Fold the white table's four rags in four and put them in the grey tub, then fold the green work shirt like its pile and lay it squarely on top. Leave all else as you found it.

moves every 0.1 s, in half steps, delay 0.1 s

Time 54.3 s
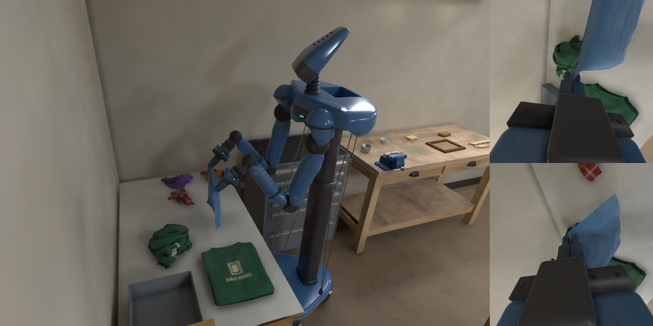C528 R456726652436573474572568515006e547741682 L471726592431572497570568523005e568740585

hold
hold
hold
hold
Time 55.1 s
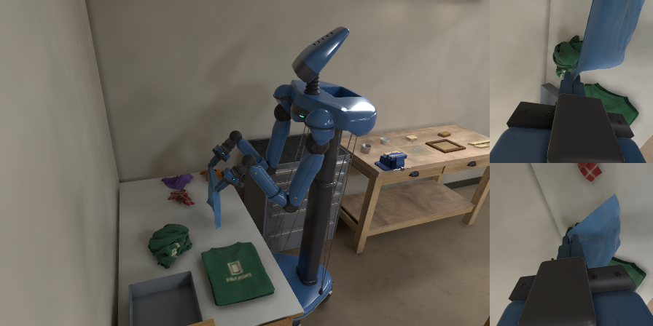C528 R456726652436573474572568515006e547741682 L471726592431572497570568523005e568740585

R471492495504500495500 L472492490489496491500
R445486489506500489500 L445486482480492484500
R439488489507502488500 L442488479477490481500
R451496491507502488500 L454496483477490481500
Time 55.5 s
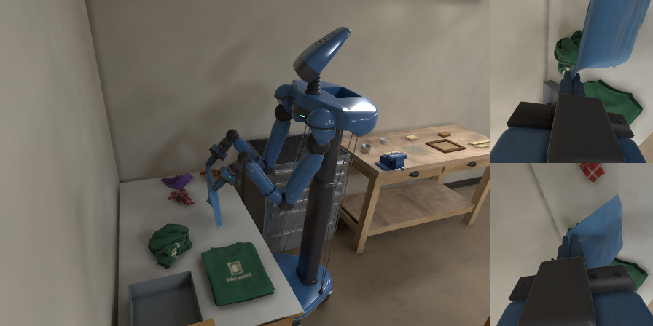C528 R451724651439575476574565516006e538739680 L466724590435576489573565520005e558737587

R471496495507500488500 L474496487477490481500
R490498500508500491500 L492496491478490482500
R506510502506502492500 L508508496486494486500
R517526504503500493500 L519526502495496491500
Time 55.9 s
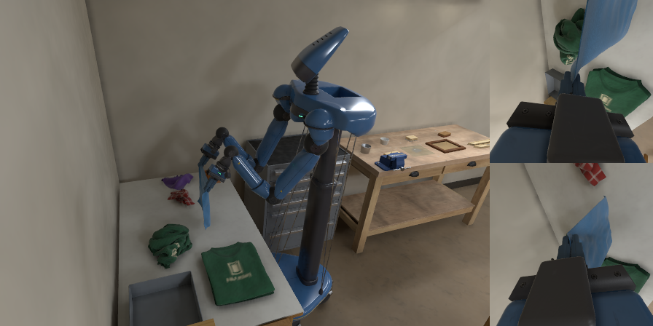C528 R442724650446582481580557519006e527735676 L458724587449581471581557516005e546731591

R526542506502500491500 L525542505501498493500
R529550508502500491500 L531550507501500493500
R532548508502500491500 L534548509502500491500
R534542509502500491500 L535542508503498493500
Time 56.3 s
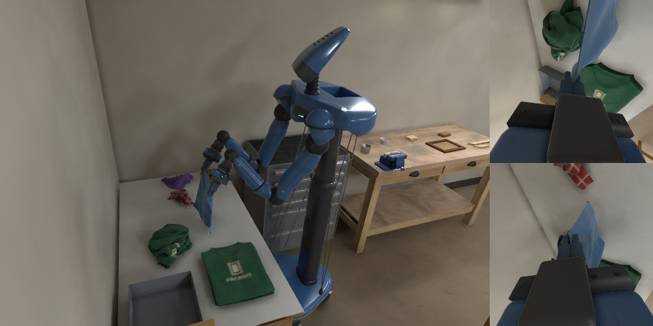C528 R448732651451585483583552520006e532737677 L464733588455583468584552516005e551733591

R536538509503500493500 L536538509503498493500
R538538510503500493500 L538536510502500491500
R540538511502500491500 L539536509502500491500
R540536511502500491500 L539538509502500491500
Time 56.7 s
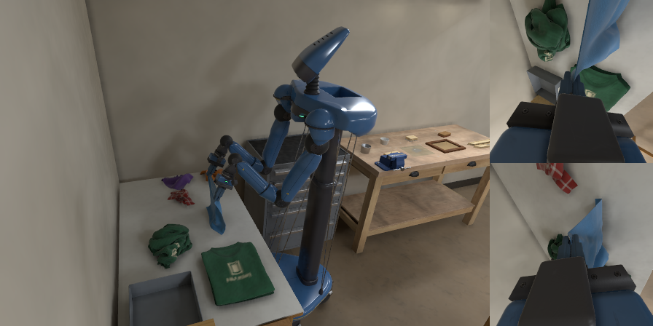C528 R455742653456588484586546521006e541740680 L471741590460587470587546517005e558736590

R541536510502500491500 L541538510503498490500
R541536510502500491500 L541536510503498490500
R540536511502500491500 L539534509502500491500
R538536510503500490500 L539536509503500493500
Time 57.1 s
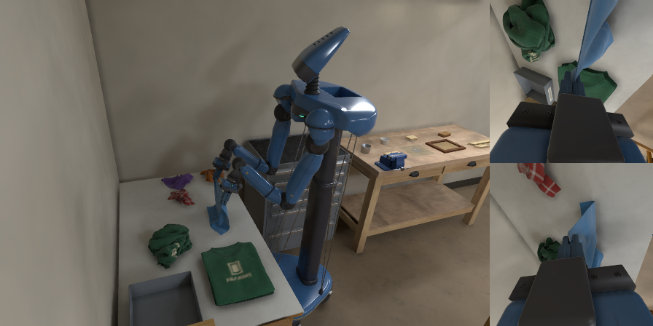C528 R464750655462591485589541522006e550741683 L480750592467590471590540519005e565739589

R539536509503500490500 L540536511503500493500
R541536510503500493500 L538536510502500491500
R540536511502500494500 L539536509502498491500
R538534510502500491500 L541536510502498491500
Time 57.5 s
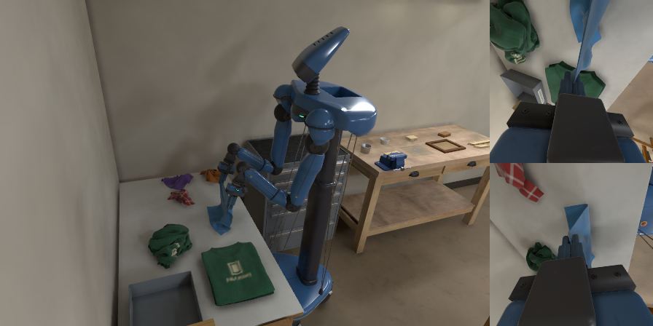C528 R473758657468594487591534523006e558742685 L489758595472592473592534519005e572741588

R541534510502500491500 L541534510502500494500
R541536510502500491500 L541534510503500493500
R541534510502500491500 L541534510502500491500
R538530510502498491500 L536532509502498491500
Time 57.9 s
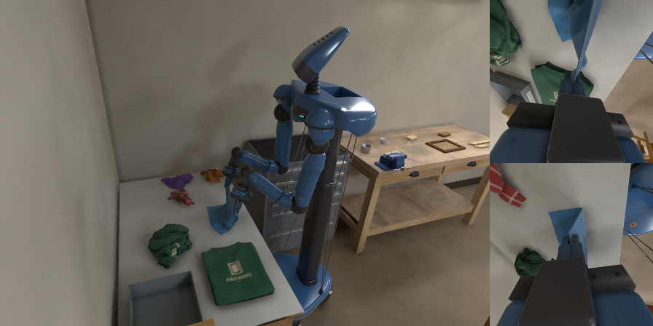C528 R482766659474596488593528523006e567742688 L498766597477594474594528521005e580742585

R523518506 L522520505
L507506501
hold
hold
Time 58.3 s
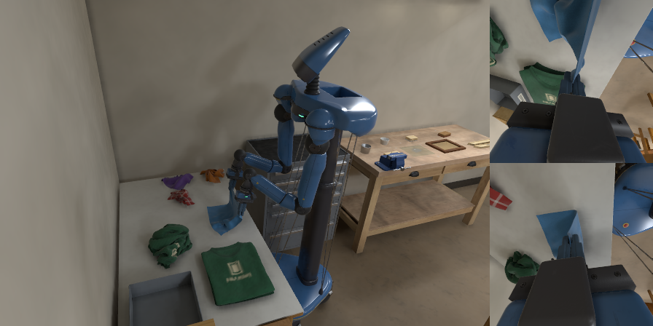C528 R487770661478597489594525524006e572742689 L503770598481595475594525522005e583742584

hold
R500500500
hold
hold
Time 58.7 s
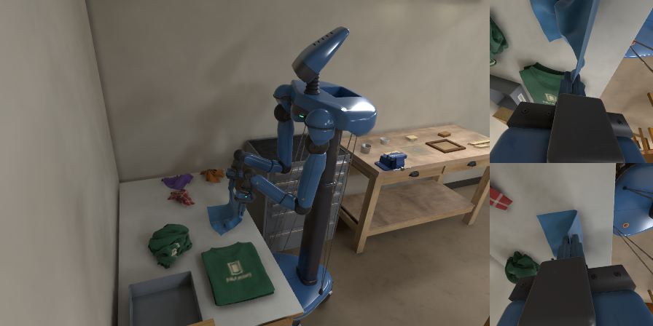C528 R487770661478597489594524524006e572742689 L503770598481595475594524522005e583742584

hold
hold
hold
hold
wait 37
